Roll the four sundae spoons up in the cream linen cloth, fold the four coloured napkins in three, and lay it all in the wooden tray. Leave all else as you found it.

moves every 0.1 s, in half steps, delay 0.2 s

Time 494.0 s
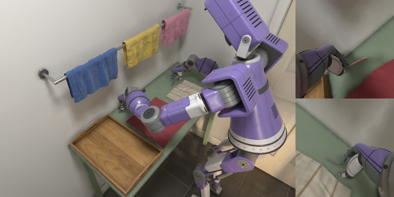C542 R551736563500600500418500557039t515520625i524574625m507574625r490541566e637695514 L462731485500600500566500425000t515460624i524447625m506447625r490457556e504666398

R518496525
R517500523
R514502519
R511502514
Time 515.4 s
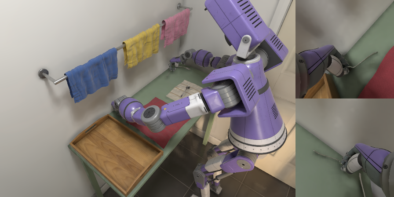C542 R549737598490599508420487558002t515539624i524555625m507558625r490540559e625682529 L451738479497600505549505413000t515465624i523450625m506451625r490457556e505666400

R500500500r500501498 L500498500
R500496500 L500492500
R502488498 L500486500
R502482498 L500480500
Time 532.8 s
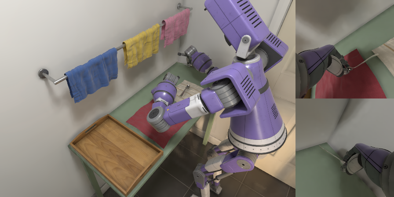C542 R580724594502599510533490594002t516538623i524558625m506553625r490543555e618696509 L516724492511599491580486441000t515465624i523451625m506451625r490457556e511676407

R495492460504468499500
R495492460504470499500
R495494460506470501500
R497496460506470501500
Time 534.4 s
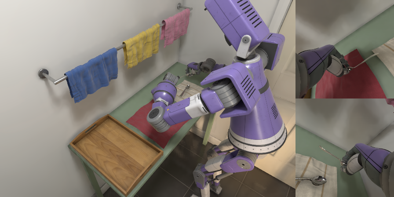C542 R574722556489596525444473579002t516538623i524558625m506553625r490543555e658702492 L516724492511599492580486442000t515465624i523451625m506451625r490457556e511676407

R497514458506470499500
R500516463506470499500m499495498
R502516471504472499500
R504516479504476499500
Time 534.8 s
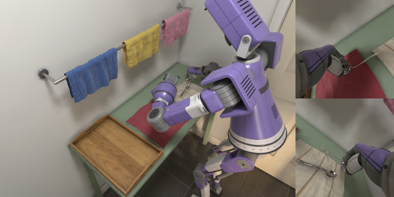C542 R572725546484595526428471563002t516538623i524558625m506553625r490543555e667699492 L516724491511599491580486441000t515465624i523451625m506451625r490457556e511676407

R505516485504482501500
R504524491502490500500
R503530495500496500500
R503526497
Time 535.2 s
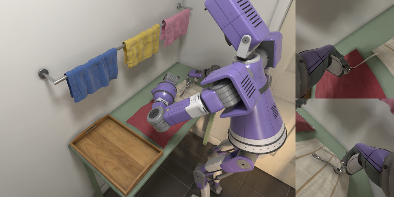C542 R573728540480594526417469547002t516538623i524558625m506552625r490543555e674694494 L516724492511599491580486441000t515465624i523451625m506451625r490457556e511676407

R503518497
Lt501492498m500504498
hold
hold
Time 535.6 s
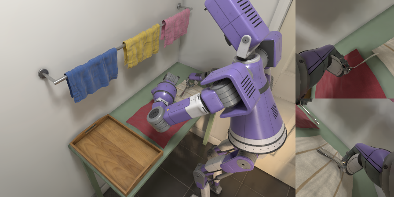C542 R574733540479594526417469546002t516538623i524558625m506552625r490543555e675694493 L516724492511599491580486442000t515465624i523451625m506451625r490457556e511676407

R498500500t500503499i500499500m500498499
Rt500501500i500499500m500499500
Rt500499500i500501500m500501500
Rt500498500i500502500m500502500
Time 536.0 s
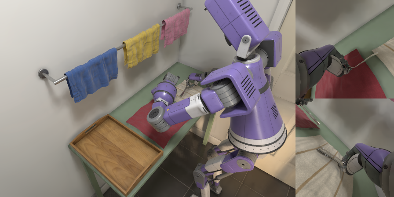C542 R574733540479594526417469546002t516538623i524558625m506552625r490543555e675695493 L516724492511599491580486442000t515465624i523451625m507451625r490457556e511676407

Rt500498500i500503500m500503500
Rt500497500i500503500m500503500
Rt500491500i500509500m500512500r500499504
Rt500487500i500513500m500516500r500499505
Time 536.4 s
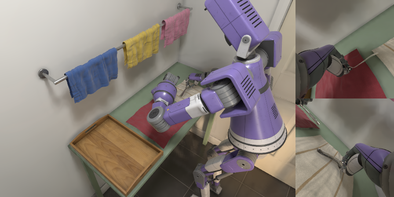C542 R573733540479594526417469546007t516535624i524560625m506555625r490543555e675695493 L516724492511599491580486442000t515465624i523451625m507451625r490457556e511676407

Ri500509500r500499506
Rt499494500r500499505
Rr500499505
Rm501501500 Li500503499
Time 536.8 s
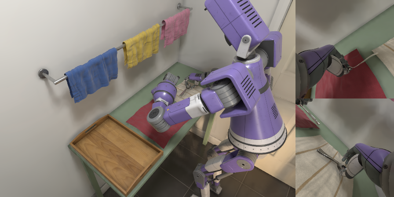C542 R573733540479594526417469546032t516524624i524571625m506570625r490542561e675695493 L516724492511599491580486442000t515465624i523451625m507451625r490457556e511676407

hold
hold
hold
hold
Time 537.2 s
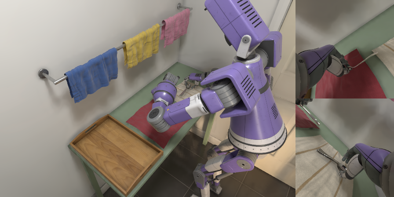C542 R573733540479594526417469546035t515521624i524572625m506572625r490541565e675695493 L516724492511599491580486442000t516465624i524450625m507451625r490457556e511676407

R500498500
R500496500
R500492500
R500486500
R500478502
R499472506
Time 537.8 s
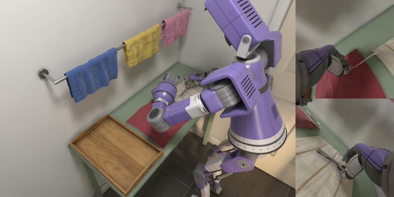C542 R574733540479594525417469546035t515521624i524572625m507572625r490541565e675694493 L516724492511599491580486442000t516465624i524450625m507451625r490457556e511676407

R497464515
R497458523
R497466523
hold
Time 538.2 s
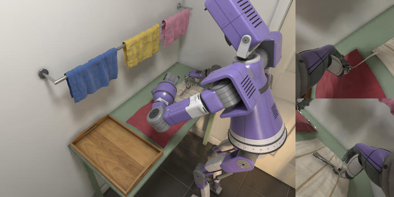C542 R573727541479594526417469546035t515521624i524572625m507572625r490541565e675693496 L516724491511599492580486442000t516465624i524450625m507451625r490457556e511676407

hold
R500500500
hold
Re496508491
Re485522470
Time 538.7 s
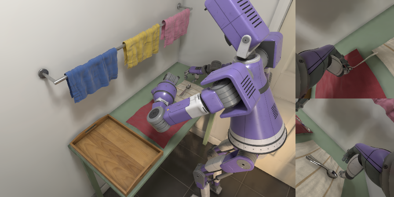C542 R573722544479594525417469546035t515521624i524572625m507572625r490541565e675692500 L516724491511599491580486442000t516465624i524450625m507451625r490457556e511676407

Re476530454
Re470532447
Re468530448 Lt501493497i498504498m499504497
Re473522459
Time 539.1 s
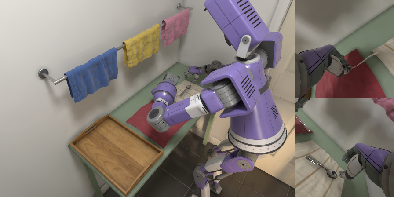C542 R573722544479594526417469546035t515521624i524572625m507572625r490541565e672696494 L516724492511599491580486442000t516465624i524450625m507451625r490457556e511676407

hold
hold
hold
R500500502 L502500502
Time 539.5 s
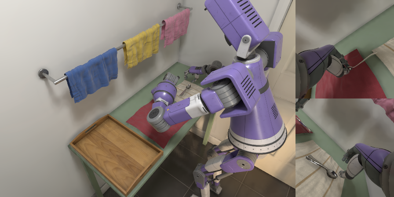C542 R573722544479594526417469546035t515521624i524572625m507572625r490541565e667700486 L516724491511599492580486442000t516465624i523451625m506451624r490457556e511676407

R499500504498498498500 L505500505502500500500
R500500508497494497500 L513500512
R499500513497490497500 L518500517
R498498519495486495500 L523500522
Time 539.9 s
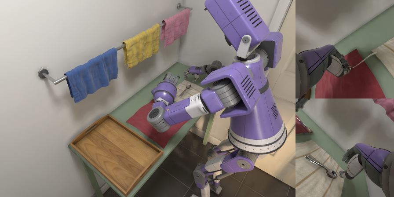C542 R573722544480595525416470546035t515521624i524572625m507572625r490541565e667700487 L517724492511599492580486441000t516465624i523451625m506451624r490457556e512676408

R499498523493484495500 L528500527502502498500
R497498525492482493500 L533500532
R498500527490478492500 L540502534
R498498527490478492500 L541502536502500500500
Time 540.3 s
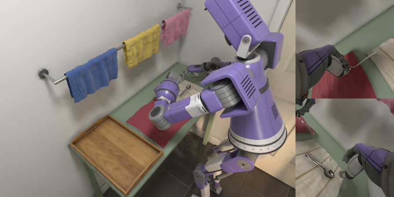C542 R573722548481596520411475538035t515521624i524572625m507572625r490541565e669696497 L522724497512599493579486441000t516465624i523451625m506451624r490457556e514678413

R498498527490478492500 L538502535504502499500e516504535
R495498524490476492500 L537502531503502497500e513502532
R494498522490476492500 L535502531
R496500519492478492500 L535504531502500500500
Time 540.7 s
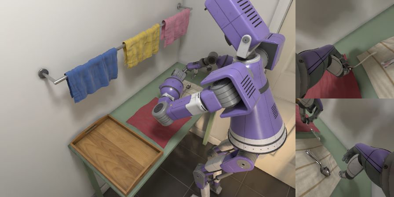C542 R572722553485598510405483525035t515521624i524572625m507572625r490541565e668689511 L530725504513599494579486440000t516465624i523451625m506451624r490457556e518680421

R496500517494480493500 L535502531502500500500
R497502513496484493500 L537504529
R496504511499486494500 L535506529
R494506511501486494500 L537508529
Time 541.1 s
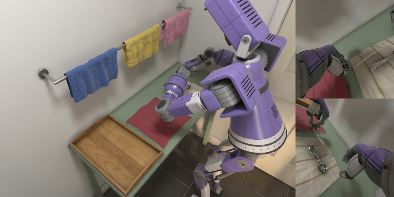C542 R571722557490599502401490509035t515521624i524572625m507572625r490541565e664684521 L538725511514599495578486440000t516465624i523451625m506451624r490457556e522681428

R494508511501486494500 L537508527
R496508511499486494500 L535510527t500493498m499503499
R496508509501486494500 L530510524e520498526
R495508507501486494500 L525510519
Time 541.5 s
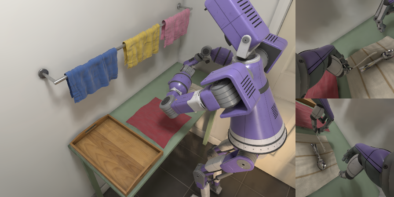C542 R571723560495600501400495499035t515521624i524572625m507572625r490541565e660682525 L546727517514599495578486439000t516465624i523451625m506451624r490457556e528682435

R497508505501486496500 L518510515
R498508502499488496500 L512512510
R498506500 L506514507
R498506500500498500500 L503514505
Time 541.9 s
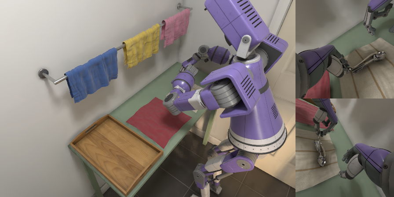C542 R570725561499600500401499488035t515521624i524572625m507572625r490541565e656681527 L552729521514599495578486439000t515465624i523451625m506451625r490457556e532682440

R500506500 L502516502
R500506500 L502516502
L502514502
R498502500 L500512500
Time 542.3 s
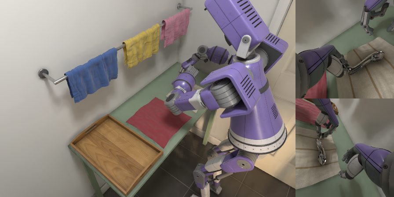C542 R570727562500600500401500485035t515521624i524572625m507572625r490541565e655681528 L553732522514599495578486440000t515465624i523451625m506451625r490457556e534683440

R500502500 L500508500
R500502500 L500506500
hold
hold
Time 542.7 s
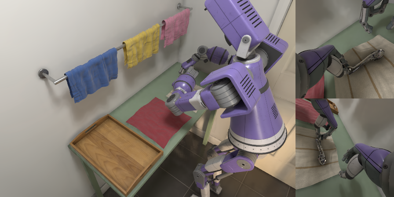C542 R570727562499600500401499485035t515521624i524572625m507572625r490541565e654682528 L553735522514599495578486440000t515465624i523451625m506451625r490457556e535684440

hold
Lt500497499i500502499m500502499
Lt500499500i500501500m500501500
Lt500501500i500499500m500499500
Lt500501500i500498500m500498500
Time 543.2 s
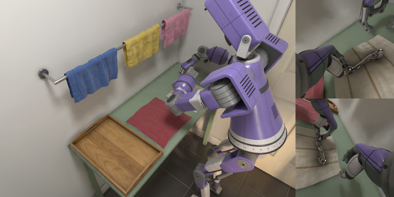C542 R570727562499600500401499485035t515521624i524572625m507572625r490541565e654682527 L553735523514599495578486439000t515466624i523451625m506451625r490457556e535684440

Lt500502500i500497500m500497500
Lt500503500i500497500m500497500
Lt500508500i500487500m500487500r500501504
Lt500514500i500485500m500482500r500502506
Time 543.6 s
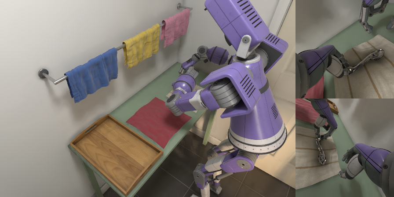C542 R570727562499600500401499485035t515521624i524572625m507572625r490541565e654682527 L553735523514599495578486439005t515468624i523448625m506448625r490457556e535684440

Li500484500m500483500r500502507
Lt500506500r500501505
Lt500500501r500500504
Lt500498500
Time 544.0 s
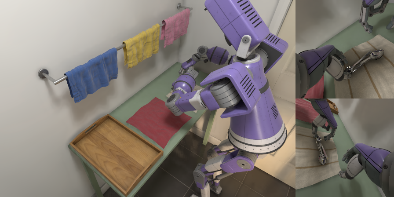C542 R570727562499600500401499485035t515521624i524572625m507572625r490541565e654682527 L553735523514599495578486439035t515481624i523431625m506430625r490460563e535684440

Lt500498500i500499500
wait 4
L500496500
L500492500
L500488500
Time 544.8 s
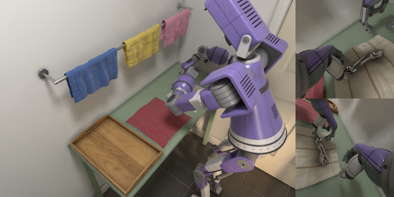C542 R570727562499600500401499485035t515521624i524572625m507572625r490541565e654682528 L553735523514599495578486439036t515479624i523428625m506428625r490459566e535684440

L496480501
L492470500
L485466499
L479464498e477482499
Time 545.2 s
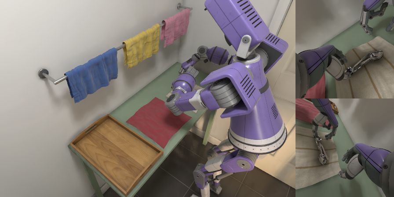C542 R570727562499600500401499485035t515521624i524572625m507572625r490541565e654682528 L553732523514599495578486439036t515479624i523428625m506428625r490459566e534683440

L481472498
L491486498
hold
hold
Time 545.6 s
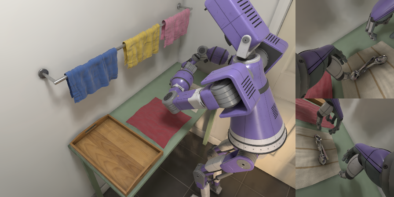C542 R570727562499600500401499485035t515521624i524572625m507572625r490541565e654682527 L549725522514599495578486439036t515479624i523428625m506428625r490459566e531680440

hold
Lt500501500i500498501m500501500
Lt500507501i499490502m500509496
Lt500519502i496478502m499521480
Lt500525500i495476499m500526461
Lt500525497i494479496m501517457
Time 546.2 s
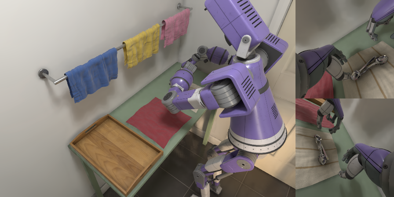C542 R570727562499600500401499485035t515521624i524572625m507572625r490541565e654682527 L549725522514599495578486439039t515481624i523424626m506430624r490459566e530680440

Li495488497m501506473
Lm500502492
Lm500500497
hold
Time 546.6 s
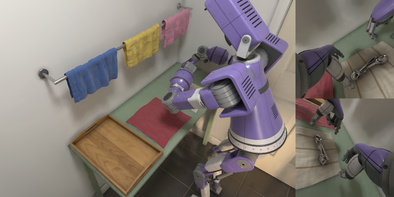C542 R570727562499600500401499485035t515521624i524572625m507572625r490541565e654682527 L549725522514599495578486439069t515510623i516396624m506456577r490459566e530680440

hold
Rt500500501i500501501
Rt500495502i499507502m499494497
Rt500484502i497519502m498482484
Rt500474500i494524500m499473465
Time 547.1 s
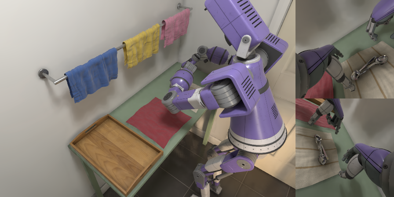C542 R570727562499600500401499485036t515521624i524573626m507572625r490541565e654682527 L549725522514599495578486439072t515512623i515395624m506456574r490459566e530680440

Rt500473497i493523497m500481462
Ri495515496m501491472
Rm501499486
Ri499503499m501500492
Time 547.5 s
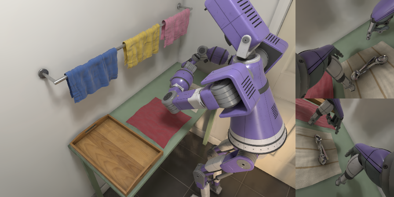C542 R570727562499600500401499485065t515493624i517601625m505544586r490541565e654682527 L549725522514599495578486439072t515512623i515395624m506456574r490459566e530680440

hold
hold
hold
hold
Rt500511502i500495502 L498500500500504500500t500489502i500510502
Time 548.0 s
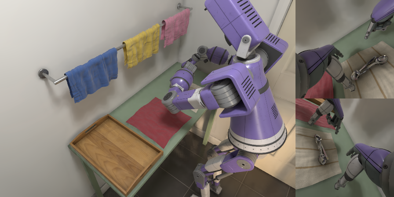C542 R570727562499600500401499485072t515488623i515606624m506544574r490541565e654682527 L549725522514599495578486439072t515512623i515395624m506456574r490459566e530680440

R500502500t500516502i500490502 L494500499500508500500t500484502i500516502
Rt500516501i500489501 L489502498502514502500t500484501i500515501
R500504498500502498500t500511500i500488500 L487502499503520503500t500488500i500511500
R499504496t500510500i500489500 L485504499501526506500t500489500i500511500
R500506498500502500500t500513500i500488500 L481506498501532506500t500487500i500511500
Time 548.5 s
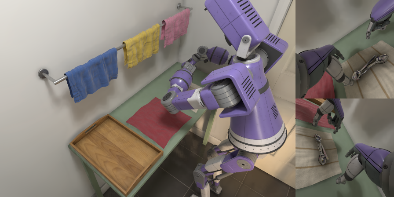C542 R570728562499600500401499485052t515503625i515596626m506544574r490541565e654682527 L548725522513599495575487435050t515498625i515410626m506456574r490459566e529680439

R500508498500504500500t500513500i500488500 L479506498503536505500t500488500i500511500
R500508498t500510500i500489500 L481506498503536505500t500490500i500505500
R499506496500504500500t500499500i500499500 L483508498503536505500t500498500i500506500
R502508498t500503499i500494499m500499499r500500499 L485510497503536503500t500498500
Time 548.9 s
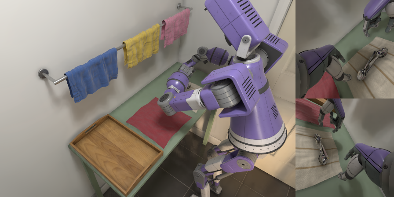C542 R570729561500600500401500487030t515517625i515580626m506544574r490541565e654682527 L544726522508600494558491419028t515483625i515423626m506456574r490459566e524678435

R502508498500502500500t500502500i500495500m500499500r500499501 L487510499503532503500i500505499e478486484
R500508498500502500500t500502500i500497500r500500501 L487510499503526503500t501492498i501508498m500500498r500500498
R500510498502504500500t501507499i501494499m500500498r500500499 L487510499502522502500t500498500i500501500m501500500r500500501
R500510498t500501500i500499500m500501500r500500501 L489512498502518500500m500500501
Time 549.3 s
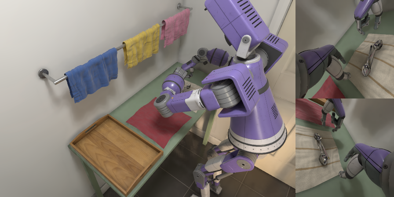C542 R570730561500600500401500489021t515522624i515573625m506543574r490540565e655683526 L540728521502600495536494407021t515479625i515429625m506456574r490459566e519676431

R500510498500502500500t500504499i500495499m500500499r500500499 L490516500502516500500i499497501
R500510498500502498500t499498501i499501501m500500501r500500501 L490518500502514502500
R500512498500502498500t500498500 L491518498502516502500
R500512498 L495518497502516500500
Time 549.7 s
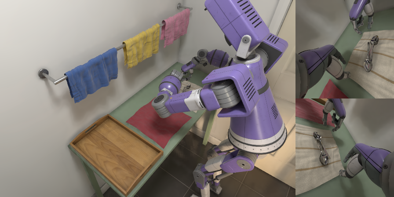C542 R570732560500600500400500491017t515525624i516570625m506544573r490540566e655684525 L538731521501600496522496402019t515477625i515430625m506456574r490459566e517675428

R500512498500502500500 L496516499502512500500
R500510498 L496514501502510500500
L498510500500508500500
R500502500 L500506500500504500500
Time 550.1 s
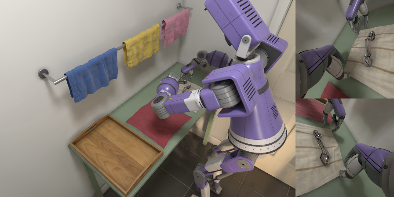C542 R570735560501600500400501493019t515523624i515571626m507543574r490540566e654685525 L536735521500600498511498401019t515477625i515430626m506456574r490459567e516675427

R500502500 L500504500
hold
hold
hold
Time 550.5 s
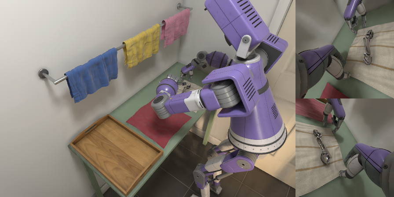C542 R570736560501600500400501493019t515523624i515571626m507543574r490540566e654685524 L536736521500600498507498400019t515477625i515430626m506456574r490459567e516675427

R502502500 L502502500
R502506498 L502504502
R502508498 L505508503
R502510498 L505510503
R503510497 L505508503
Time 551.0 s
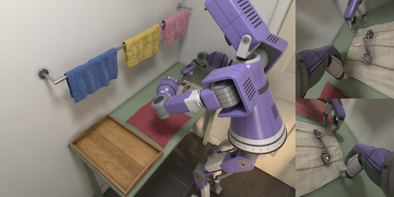C542 R570737559501600500400501493019t515523624i515571626m507543574r490540566e655685524 L536737521500600498507498400019t515477625i515430626m506456574r490459567e517675427

R502508498 L505506503
hold
R500500500
hold
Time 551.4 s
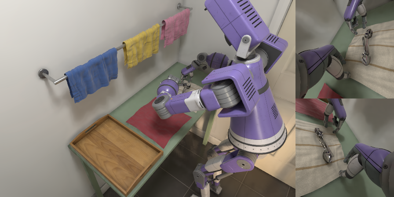C542 R570739559501600500400501493019t515523624i515571626m507543574r490540566e655686523 L537739522500600498507498400019t515477625i515430626m506456574r490459567e518676428

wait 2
R500502500 L500502500i500499500
R500504500 L500504500
R500506500
R500508500 L500506500i500499500
R500508500500500498500
hold
R502506500
Ri500502499 L500506500
hold
